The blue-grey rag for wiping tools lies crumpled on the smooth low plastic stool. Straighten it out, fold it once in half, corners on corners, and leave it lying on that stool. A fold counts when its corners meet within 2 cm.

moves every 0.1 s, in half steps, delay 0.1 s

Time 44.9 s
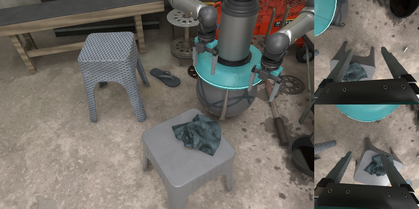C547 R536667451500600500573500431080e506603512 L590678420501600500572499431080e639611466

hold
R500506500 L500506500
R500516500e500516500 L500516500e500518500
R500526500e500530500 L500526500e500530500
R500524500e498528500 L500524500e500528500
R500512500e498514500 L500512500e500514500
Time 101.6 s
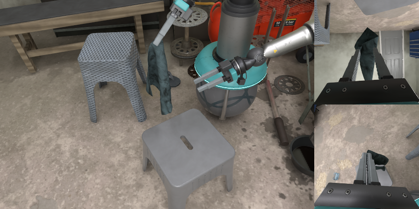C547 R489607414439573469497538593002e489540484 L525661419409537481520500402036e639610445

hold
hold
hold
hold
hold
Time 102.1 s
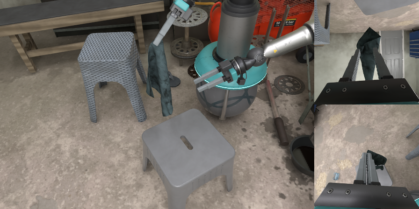C547 R489607414439573469497538593002e489540484 L525661419409537481520500402036e639610445

hold
hold
hold
hold
hold
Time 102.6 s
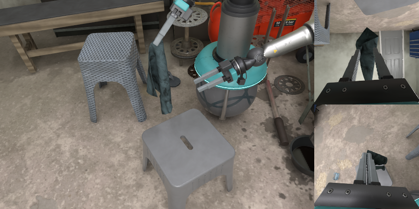C547 R489607414439573469497538593002e489540484 L525661419409537481520500402036e639610445

hold
hold
hold
hold
hold
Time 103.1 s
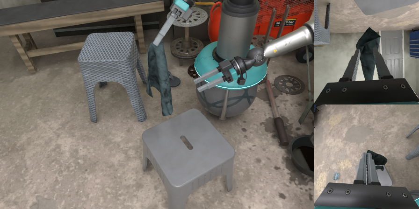C547 R489607414439573469497538593002e489540484 L525661419409537481520500402036e639610445

hold
hold
hold
hold
hold
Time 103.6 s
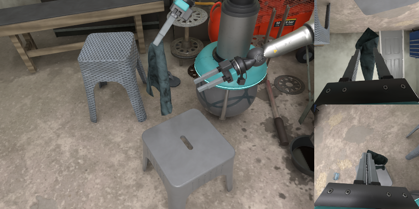C547 R489607414439573469497538593002e489540484 L525661419409537481520500402036e639610445

hold
hold
hold
hold
hold
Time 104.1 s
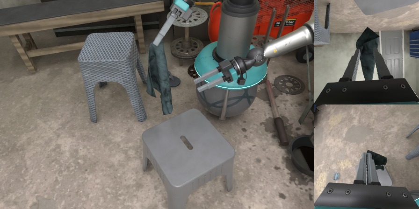C547 R489607414439573469497538593002e489540484 L525661419409537481520500402036e639610445

hold
hold
hold
hold
hold
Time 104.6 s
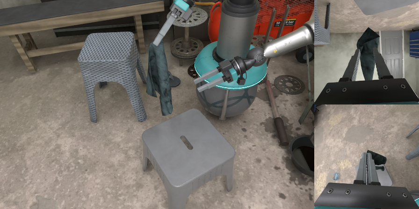C547 R489607414439573469497538593002e489540484 L525661419409537481520500402036e639610445

hold
hold
hold
hold
hold
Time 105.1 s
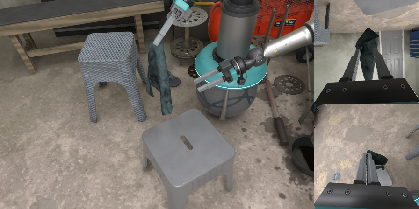C547 R489607414439573469497538593002e489540484 L525661419409537481520500402036e639610445

hold
hold
hold
hold
hold
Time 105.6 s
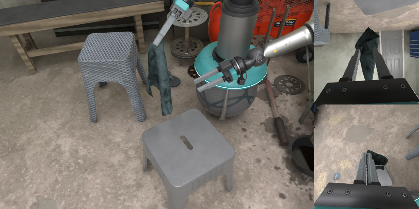C547 R489607414439573469497538593002e489540484 L525661419409537481520500402036e639610445

hold
hold
hold
hold
hold
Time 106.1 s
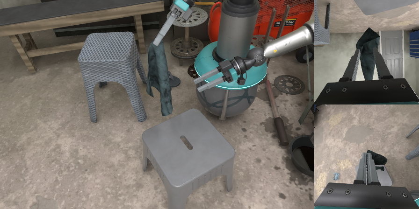C547 R489607414439573469497538593002e489540484 L525661419409537481520500402036e639610445

hold
hold
hold
hold
hold
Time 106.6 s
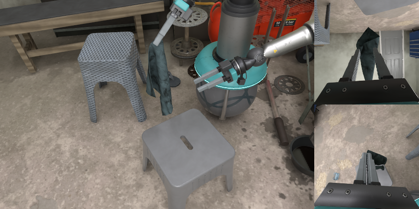C547 R489607414439573469497538593002e489540484 L525661419409537481520500402036e639610445

hold
hold
R498500501500504500500 L498498501
R497498505498508500500 L495498505500498500500
R494496509499516498500 L489494510500496500500
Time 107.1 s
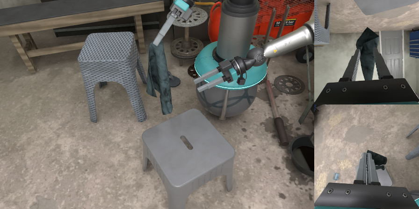C547 R489607414439573470499538593002e490541484 L525661419409537481521500402036e639610445

R490494514497522495500 L485492513500492502500
R488494516495528495500 L478488513500490502500
R483494519493532494500 L476488515500488500497
R485494519496534493500e502496499 L474488514500488500497
R485492521496534493500 L474488516498488501500
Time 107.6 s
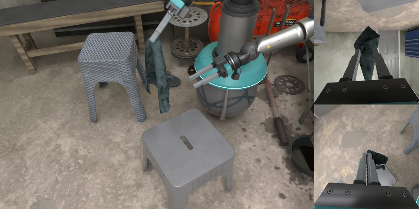C547 R486605418437575481523541588002e490541484 L520658423411537473529500404033e635615455

R485492519495534495500 L472488516500490502500
R485492519493534494500 L470486515500490502500
R486492517493534494500 L470486514500488502500
R485494519493532494500 L470488514500488502500
R488496516495528495500 L471490510500490502500
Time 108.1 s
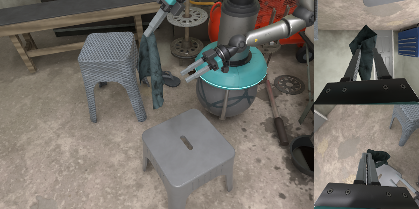C547 R482603423438578497551544574002e490541484 L512655427413535464538500408033e626620468

R488494516497526495500 L473492508500492500500
R491494512497522495500 L480492508500494500500
R492496508497516497500 L482494506500494500500
R495498505499510498500 L489496504
R497498503499506498500 L493498503
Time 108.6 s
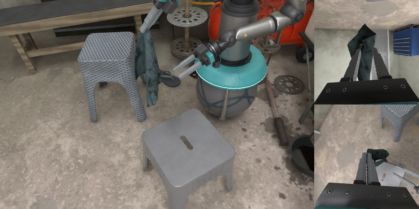C547 R480602426441580506566544561002e490542484 L506653429416535458544501410033e619621476

hold
R500500502
hold
hold
hold
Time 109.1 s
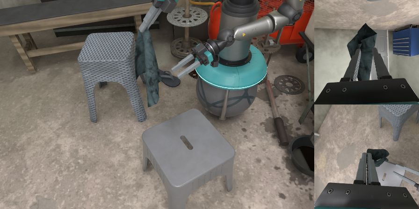C547 R479602427442581507567544560002e489542484 L506653429416535458544500410033e619621476

hold
hold
hold
hold
hold
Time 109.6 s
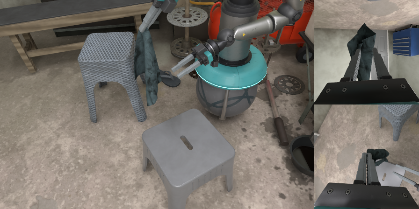C547 R479602427442581507567544560002e489542484 L506653429416535458544500410033e619621476

hold
hold
hold
hold
hold
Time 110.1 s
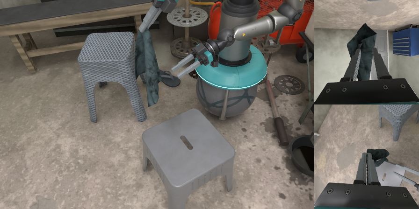C547 R479602427442581507567544560002e489542484 L506653429416535458544500410033e619621476

hold
hold
hold
Le501500494
Le507500477
Le511500463
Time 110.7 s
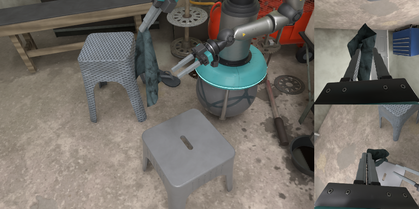C547 R479602427442581507567544560002e489542484 L506653429416535458544500410033e620621474

L500500500e511498455
Le510496449
Le509494445
L500502500e506494440
Le503490437
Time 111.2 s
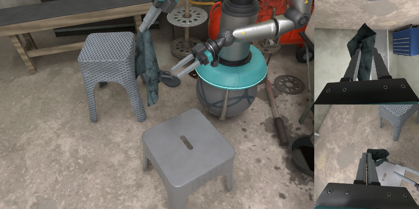C547 R479602427442581506567544560002e489542484 L506653429416534458545500411033e622620460

Le499486436
L498500501500498500500e493492461
L493502503500494500500e488502497
L486504507500488502500e475512529
L479506509500480502500e462516549
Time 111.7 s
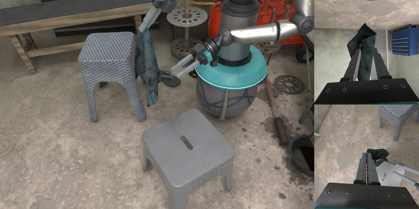C547 R479602427442581507567544560002e489542484 L505653429417534455548500412033e619619454

L473508512500474502500
L471508512498470501500
L471508512498472501500
L474506512500474502500
L482504508500482502500
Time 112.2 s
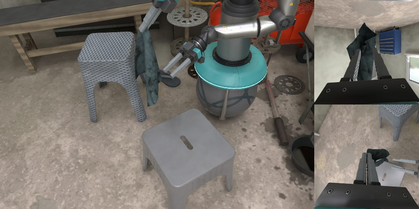C547 R479602427442581507567544560002e489542484 L497655433429531436567500426033e604622470

L486502505500488500500
L493500503
L498500501500498500500
hold
hold
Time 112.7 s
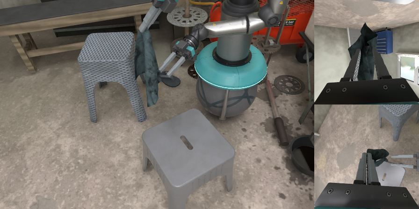C547 R479602427442581507567544560002e489542484 L495655434435531431573500431033e600621473

L500490500
L500478500
L500458500498500501500
L500438500
L500422498495500503500
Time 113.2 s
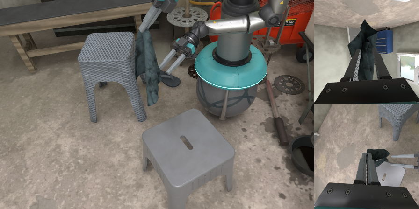C547 R479602427442581507567544560002e489542484 L495649434434530431573500431033e601622474

L499412498e502500499
L497410497497500503500
L493410494497500503500
L492418492495500503500
L490428489495500503500
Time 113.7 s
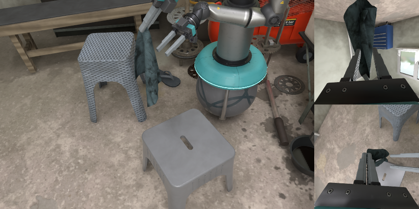C547 R479602427442581507567544560002e489542484 L494626433434526430572500431033e600621474

L492448492
L495470495
L499486498500500502500
hold
hold
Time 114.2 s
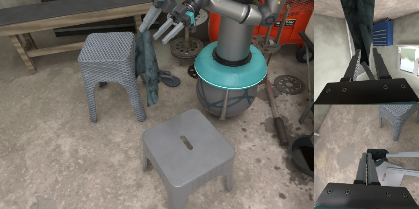C547 R479602427442581507567544560002e489542484 L493616432433524430572500431033e597621474

hold
Le498500481
Le496498456
L498500500e493496443
Le491494440
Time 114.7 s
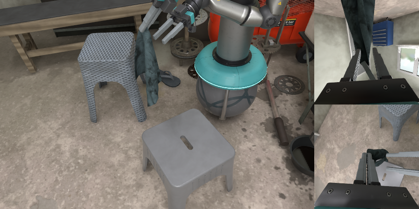C547 R479602427442581506567544560002e489542484 L492616432433524430572500431033e596621466

L500502500500498500500e491494451
L500502500500494500500e489496479
L499504498500490498500
L494506492500482498500
L490510483500478500500
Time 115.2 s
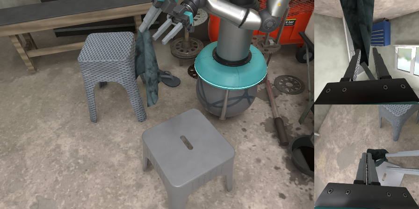C547 R479602427442581507567544560002e489542484 L492617431439524424578500437033e592620462

L482512473500482500500
L479512466500488500500
L480510471
L487508478
L491504486
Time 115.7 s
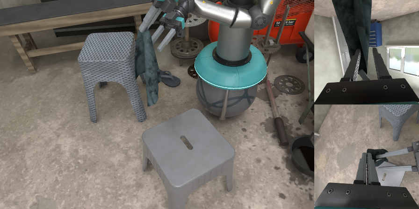C547 R479602427442581507567544560002e489542484 L487620423447524419584500445033e585617463

L494504492500500500476
L497502495
L500502498
hold
hold
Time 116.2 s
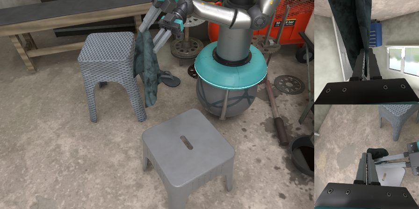C547 R479602427442581507567544560002e489542484 L487620422447524419584500445007e584617462

L500500500
hold
hold
hold
hold
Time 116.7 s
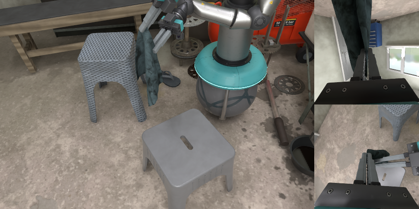C547 R479602427442581507567544560002e489542484 L487620422447524419584500445007e584617462

hold
hold
hold
hold
hold
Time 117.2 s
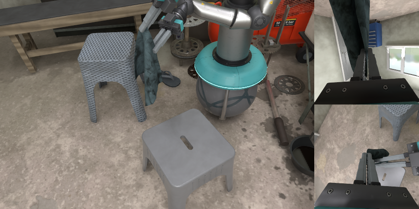C547 R479602427442581507567544560002e489542484 L487620422447524419584500445007e584617462

hold
hold
hold
hold
hold
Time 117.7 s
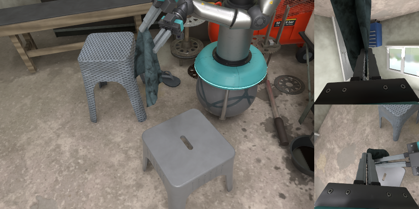C547 R479602427442581507567544560002e489542484 L487620422447524419584500445007e584617462

hold
hold
L500508500
L500518498
L502534499
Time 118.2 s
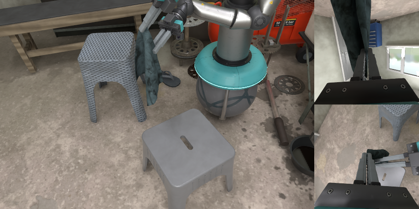C547 R479602427442581507567544560002e489542484 L487622422447524419584500445007e585617462

L502546499
L502556499
L502558500
L502554500
L501548502e501498496
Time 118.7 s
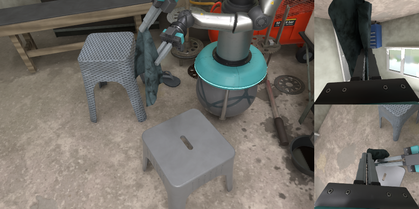C547 R479602427442581507567544560002e489542484 L487636422447524419584500445007e586618463

L503546503
L503544503
L503544507
L504544507e495498495
L505544505e494498492
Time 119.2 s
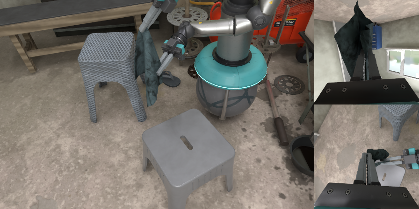C547 R479602427442581507567544560002e489542484 L488648423447524419584500445007e585617463

L505540503e494496492
L503528505e495496497
L503518503
hold
hold
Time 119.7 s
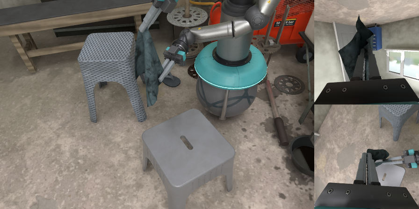C547 R479602427442581507567544560002e489542484 L489655424447524419584500445007e583617462

hold
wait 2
L500506500502500499500
L499512498505500497500
L499518498507500496500
L496520499510500494500e494496492
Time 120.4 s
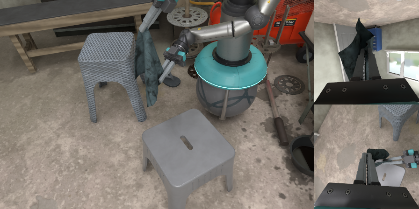C547 R479602427442581507567544560002e489542484 L489656423447526419584500445007e583617462

L498520500507500496500
L499514498505500497500
L500508500
L500502500502500499500
hold
